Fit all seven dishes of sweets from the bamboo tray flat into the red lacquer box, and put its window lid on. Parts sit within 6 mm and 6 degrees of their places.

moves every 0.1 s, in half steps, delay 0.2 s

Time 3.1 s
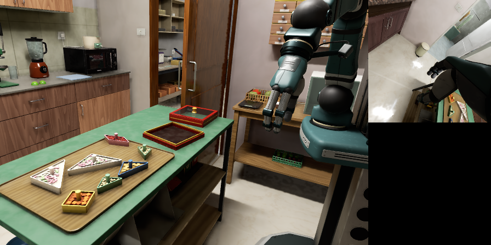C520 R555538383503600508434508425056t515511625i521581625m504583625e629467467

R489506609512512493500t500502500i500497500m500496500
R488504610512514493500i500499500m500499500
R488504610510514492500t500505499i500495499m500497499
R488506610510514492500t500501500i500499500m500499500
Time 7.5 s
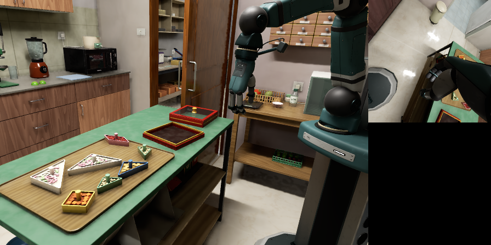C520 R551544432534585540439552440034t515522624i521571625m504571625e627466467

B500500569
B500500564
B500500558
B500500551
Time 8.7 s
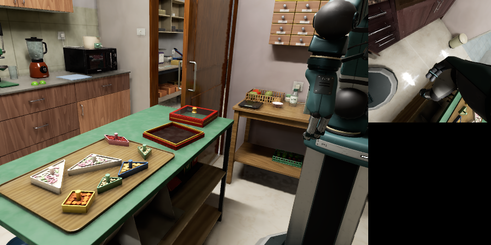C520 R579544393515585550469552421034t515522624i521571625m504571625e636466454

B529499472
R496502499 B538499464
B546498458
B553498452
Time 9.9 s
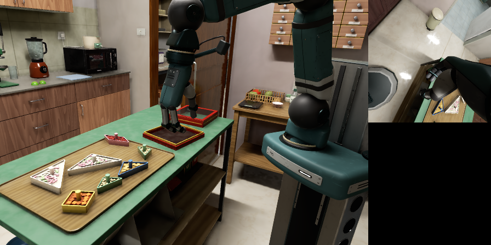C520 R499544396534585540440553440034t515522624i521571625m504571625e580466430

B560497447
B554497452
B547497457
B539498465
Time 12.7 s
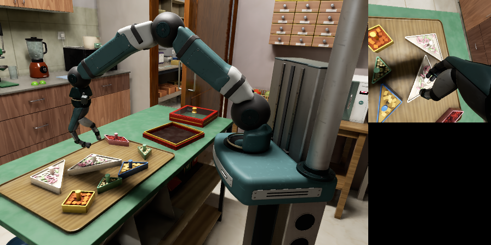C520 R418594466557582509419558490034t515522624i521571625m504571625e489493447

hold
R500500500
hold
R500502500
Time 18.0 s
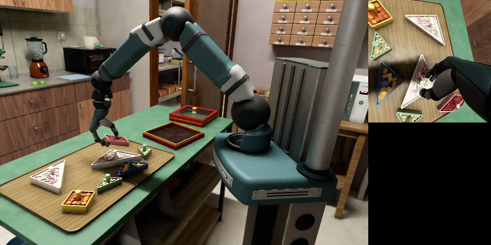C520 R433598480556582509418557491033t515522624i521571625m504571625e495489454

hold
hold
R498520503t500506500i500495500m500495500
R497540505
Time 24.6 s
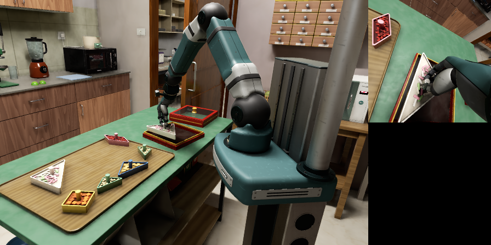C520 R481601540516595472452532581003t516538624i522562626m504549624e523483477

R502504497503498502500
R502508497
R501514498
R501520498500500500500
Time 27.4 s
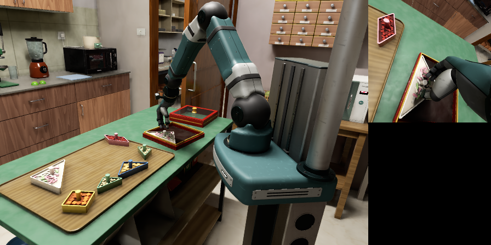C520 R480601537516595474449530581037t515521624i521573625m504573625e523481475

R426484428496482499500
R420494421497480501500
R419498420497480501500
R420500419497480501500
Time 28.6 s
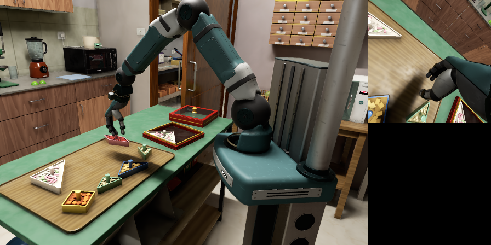C520 R434594490528594479421535551037t515521624i521573625m504573625e505481456

R422500420498484499500
R422500420498486499500
R422500420497486501500
R423504418500486500500
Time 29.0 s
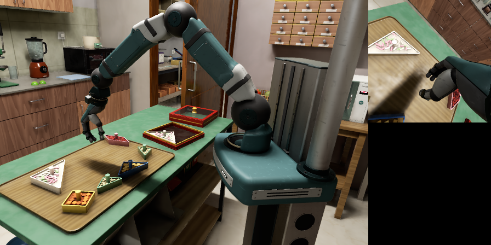C520 R417594473532593481416537539037t515521624i521573625m504573625e496487450

R424508419498486499500
R427516426498488499500
R434524433500490500500
R450526446499494502500
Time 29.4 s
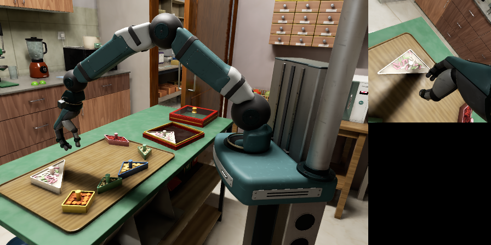C520 R400595456535592484413539529037t515521624i521573625m504573625e486496444

R465520462500496500500
R480512479
hold
hold
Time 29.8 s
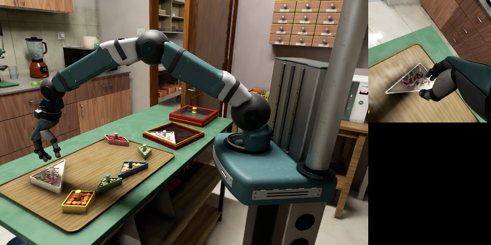C520 R389600445537592485411539524037t515521624i521573625m504573625e478507439

hold
R500502500t500501500i500499500
R501514503t500505500i500495500m500496500
R503528507500502500500
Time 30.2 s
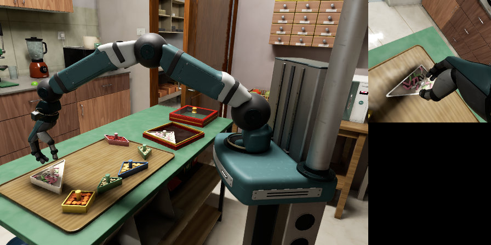C520 R388600444537592485411539524037t515521624i521573625m504573625e477508439

R504538505t500504500i500495500m500496500
R502542501t500504500i500495500m500496500
R501534498i500495500m500496501
R503524499t500504500i500495500m500496500
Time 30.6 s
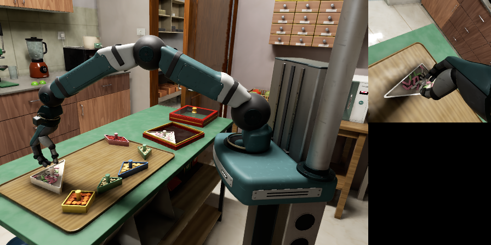C520 R388606444537592485411539525028t515525624i521568625m504569625e476510440

R502514501t500504500i500495500m500495500
R500508500t500504500i500495500m500495500
R500504500t500504500i500501500m500496500
Rt500499500m500496500
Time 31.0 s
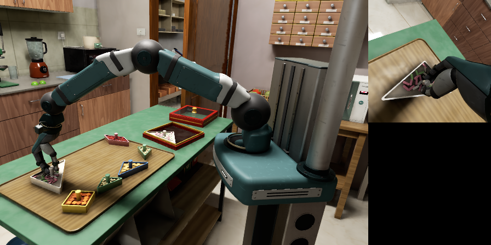C520 R389611444537592485411539525018t515530624i521562626m504564625e475512440

Rm500496500
Rt500503499i500499500m500501500
Rt501510498i500495499m500500499
Rt501515496i499492498m500498499
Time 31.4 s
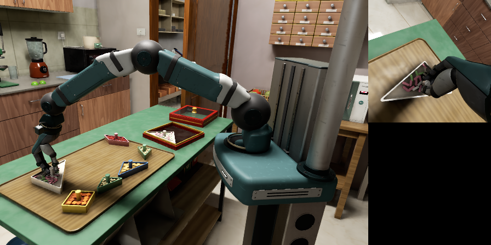C520 R389612444537592485411539525014t515530624i521560625m504558625e475512440

R500500500t502516495i499491497m500496498
R497494501i499490497m500497499
R493484503t502512497i500491497
R494466501501500503500t502506499i500494498m500502501
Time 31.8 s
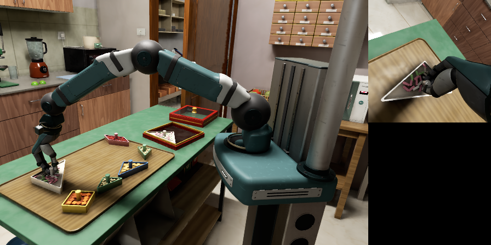C520 R389612444536592485411539525009t514533624i521559625m504557624e475512440

R497450501501500506500t501503499
R502432501502500511500
R504422501502500518500t501505499i499493498
R504430501502500518500t502507498i499492497m500499500
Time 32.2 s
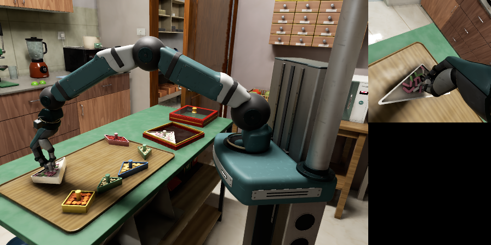C520 R388605445534593485410537525007t515536624i521560625m504557624e476509440

R503448499501500516500t502509497i499492497
R501472498t502510497i500490496m500498499
R501490498501500503500t502511497i500489496m500498499
R500498500t502510497
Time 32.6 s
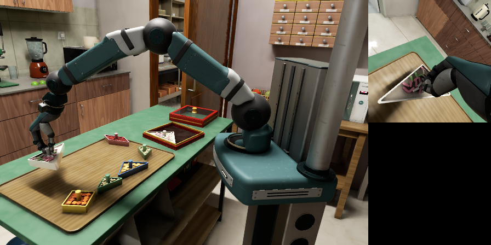C520 R388592445522597487407525525007t515536623i521559625m504557624e484497439

Rt502510497i499489496m500498500
Rt503511497i498488496
Ri499490497
Rt504510496m500499499
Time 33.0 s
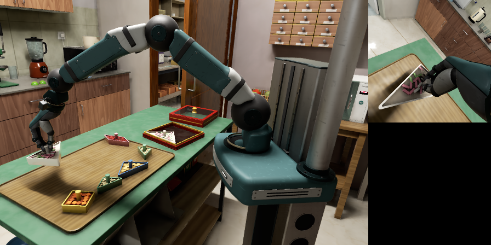C520 R388590445521597487406524525005t515537623i522559625m504555624e485496439

Rt504510497i499489496
hold
hold
hold
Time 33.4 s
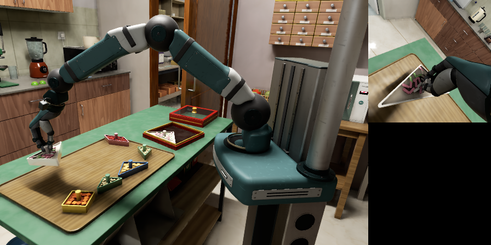C520 R388590445521597487406524525004t516538623i522559626m504555623e485496439

hold
hold
hold
R522502517500502500500
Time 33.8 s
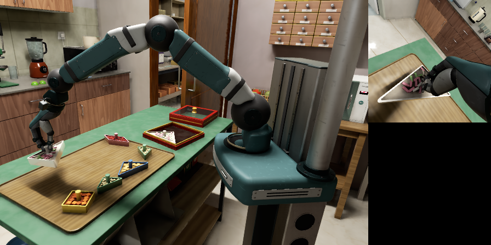C520 R388590445521597487406524525005t516537624i521559626m504555623e485496439

R546504536501506503500
R566504555502510504500
R580506567502512504500
R587506571502514504500
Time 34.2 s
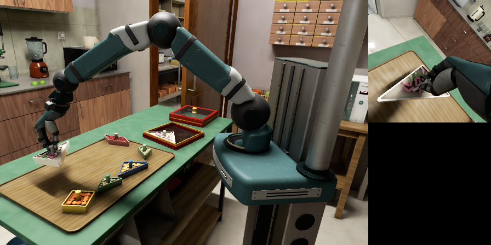C520 R392591448520597487407523527005t516537624i521559626m504555623e488493440

R588502573502514504500
R588500573503516502500
R589500575502518501500
R588500577503518502500
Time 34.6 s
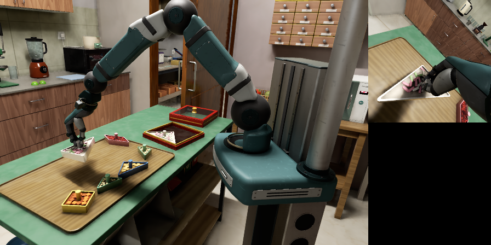C520 R410593463515598486409519537005t516537624i521559626m504555623e499483445

R589500575503518502500
R591500576503520502500
R591500576503520502500
R590500578503522502500
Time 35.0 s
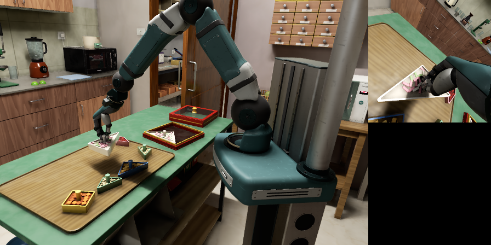C520 R429593478511598486415516549005t516537624i521559626m504555623e509476449

R590500578503522502500
R591500576505522503500
R591500576505524503500
R592500578504524501500
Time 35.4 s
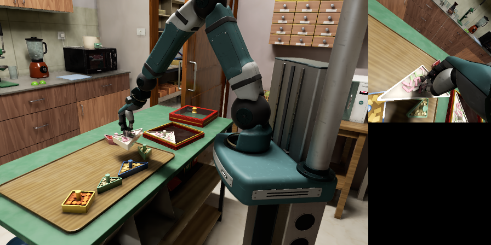C520 R448593494506599487423513563005t516537624i521559626m504555623e519472453

R590500578504524501500
R590500578504526501500
R592500578504526501500
R594500579506526502500
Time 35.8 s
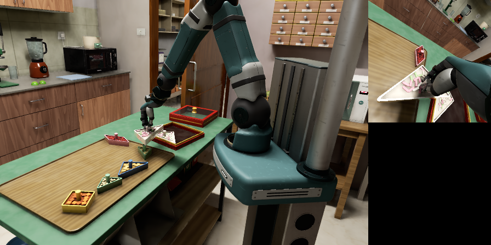C520 R467593510502599490436509576005t516537624i521559626m504555623e527471456

R593500576506526502500
R592500578506526499500
R592500578506524499500
R585504570506522499500
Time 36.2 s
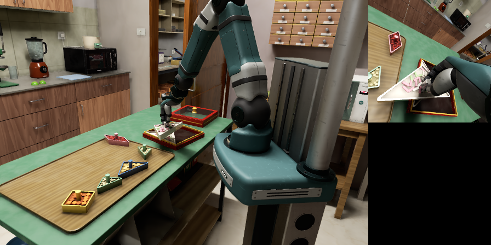C520 R486594525498600493452505588005t516537624i521559626m504555623e533470460

R573510560504518501500
R548522540503512499500
R526530522
R512530508501502498500
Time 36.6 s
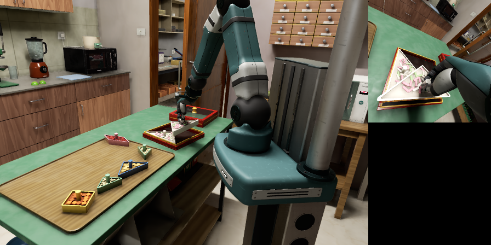C520 R502595539497600496467502594005t516537624i521559626m504555623e537472466

R505522503
hold
R502502501
hold
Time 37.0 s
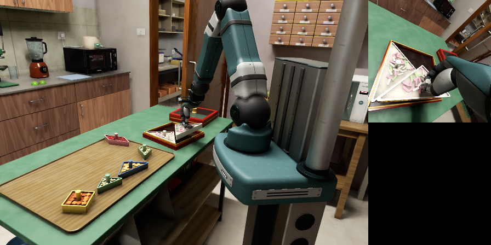C520 R506601542497600497470502595005t516537624i521559626m504555623e537475472

hold
R498500499503500499500
R498502499504498501500
R498504499506496499500
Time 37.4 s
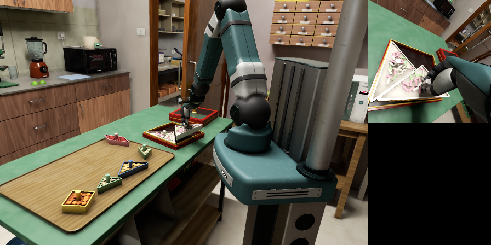C520 R506602542497600497470502595005t516537624i521559626m504555623e537475472

R498506499
R498510499503498499500
R498516499
R500520500
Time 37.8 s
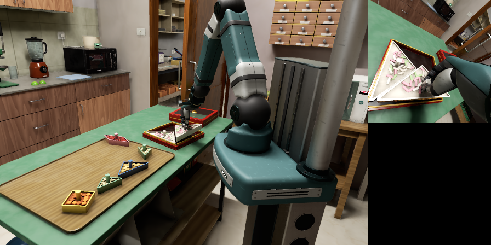C520 R506603542498600500468499595005t516537624i521559626m504555623e536476473

R500520500
R502520501
R503520499
R502516497
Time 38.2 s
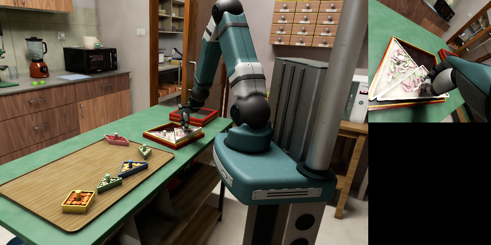C520 R505607542498600501467498594005t516537624i521559626m504555623e535478476

R502514494
R500508493
R500502493
hold
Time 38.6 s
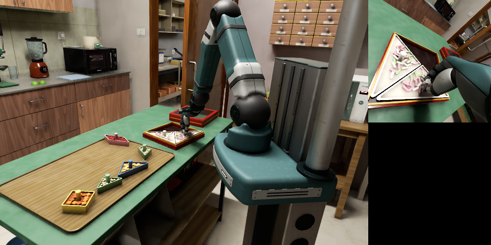C520 R506611542498600501467498594005t516537624i521559626m504555623e534480479

R499500497
hold
hold
Rt501508498i499491497
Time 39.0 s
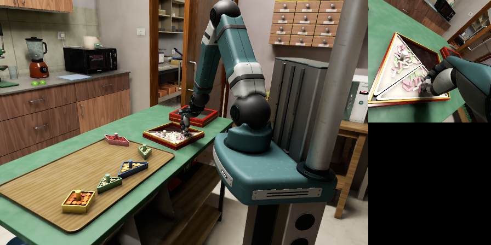C520 R506611541498600501467498594004t516537624i521559626m504555623e534480479

Rt500503499i500497499
Rt500499500i500501500m500501500
Rt500497500i500503500m500504500
Rt500495500i500505500m500506500
Rt500490500i500508499m500511501
R500498500i500506500m500509502
R500490500t499491501i500507500m500510502
R500476500
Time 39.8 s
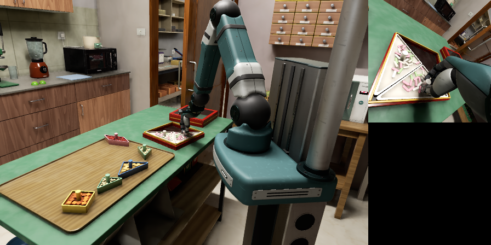C520 R506611541498600501467498594017t516531624i521565625m504561623e534480479

R497460493500500500500
R491446484497498501500t500498500m500502500
R478442468494494498500
R463448451489490498500
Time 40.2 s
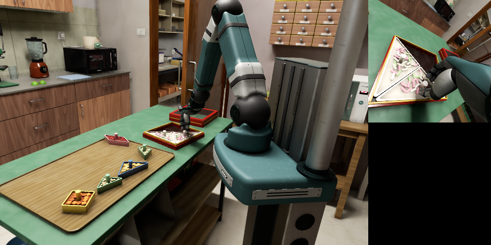C520 R506606540497600501467498594034t515523625i521572625m504571625e535477474

R453462434487488498500
R445478421485484497500
R438490414483482496500
R434498412483480496500
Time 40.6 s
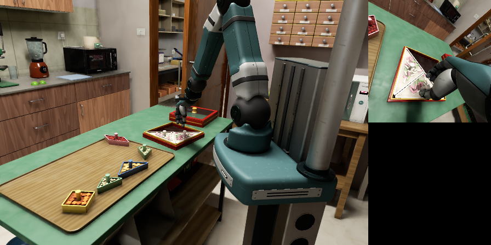C520 R499596530499600494461505592035t515522625i521572625m504572625e537470462

R434500409485478494500
R432500408485478494500
R431502407484478491500
R431502407485476490500
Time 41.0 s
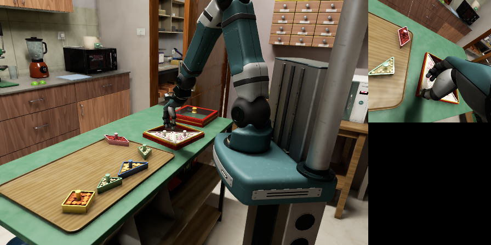C520 R487594512504599484448516584035t515522625i521572625m504572625e535468454

R431502407487476491500
R430502404487476491500
R431504402488476489500
R432510405489476488500
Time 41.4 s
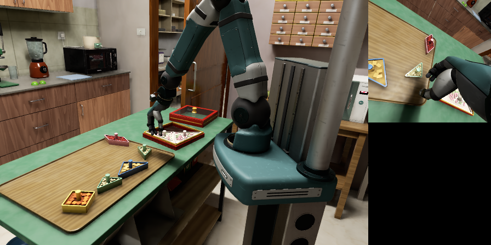C520 R474594492515596475436528572035t515522625i521572625m504572625e530468450

R436516410491478489500
R441524416492480490500
R451528430494484491500
R465524449496488492500
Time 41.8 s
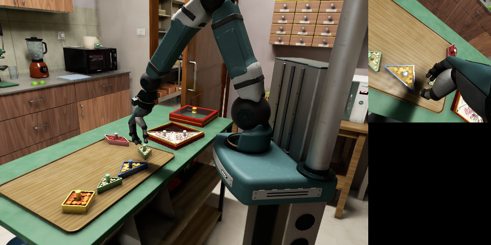C520 R461596473528592471428540557035t515522625i521572625m504572625e521470447

R480516469
R490508486498498499500
hold
hold
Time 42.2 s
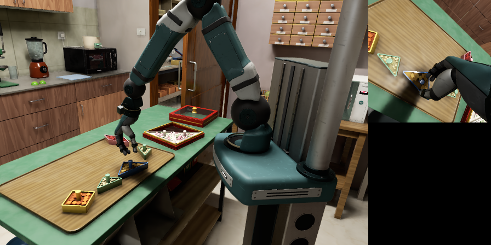C520 R454600462536589471425546548035t515522625i521572625m504572625e513474446

hold
R502512504t500506500i500495500m500495500
R503528507500502500500
R501538506t500506500i500495500m500495500
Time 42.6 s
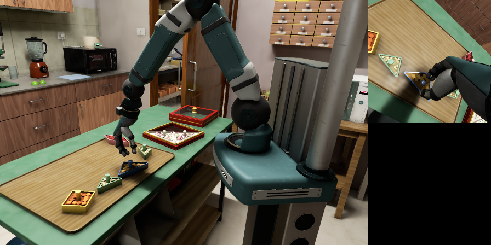C520 R453601462536589471425546548035t515522625i521572625m504572625e512474446

R502542501t500505500i500495500m500495500
R503534499t500505500i500495500m500495500
R503524499t500505500i500494500m500495500
R503514499t500505500i500494500m500495500
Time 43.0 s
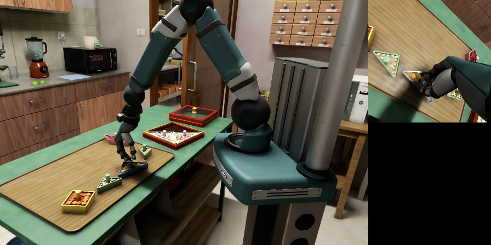C520 R454608462536589471426546549022t515529625i521566626m504566625e507477448

R500508500t500505500i500499500m500495500
Rt500501500m500495500
Rt500507498i500496499m500500499
Rt501512496i500493498m500500499
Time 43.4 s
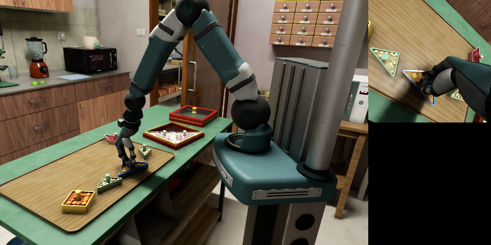C520 R454611462536589471426546549013t515532625i521560626m504559625e505479449

Rt501516494i500491497m500499498
Rm500498499
R496498502t502515495
R492490504500502500500t502514496
R492474504
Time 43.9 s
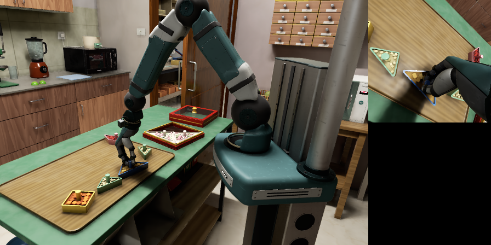C520 R454612462535589471426546549010t515533624i522559625m504557624e505479449

R495458504502500504500
R499442502505500513500t502509497i498489496
R503434499508500520500
R504442498508500520500
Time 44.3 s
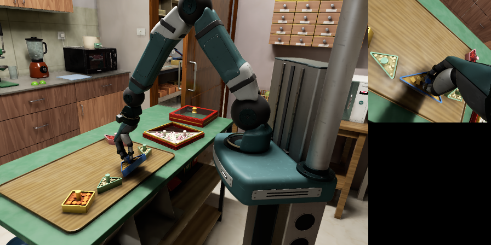C520 R452607463534590471425544550005t514538623i522560625m504556624e508477448

R504458498508500517500
R501476498505500511500
hold
R498500499500500500500
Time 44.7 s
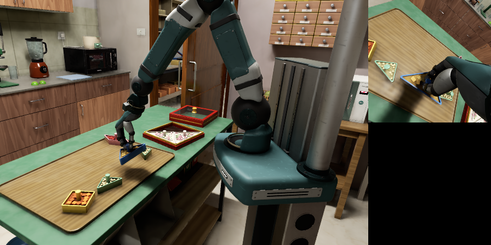C520 R453595463520595477420530552005t514538623i521560625m504556623e521470443

hold
hold
hold
Rt504508498i500492498m500499500
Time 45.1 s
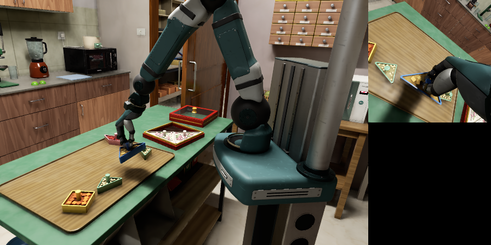C520 R453594463519595477419528552005t514538623i521560625m504556623e522469442

hold
Rt505508498
Rt503507498
Ri499490497
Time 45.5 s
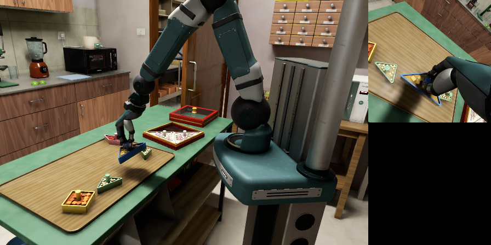C520 R453594463519595477419528552005t516538623i521561626m504556624e522469442

Rt500507498
hold
hold
hold
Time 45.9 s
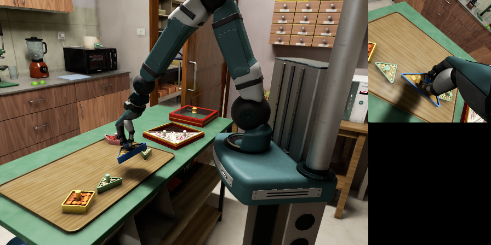C520 R453594463519595477419528552005t516538624i521561626m504555624e522469442

R507498524502506501500
R518498551501514503500
R526498576502522504500
R532498592502526504500
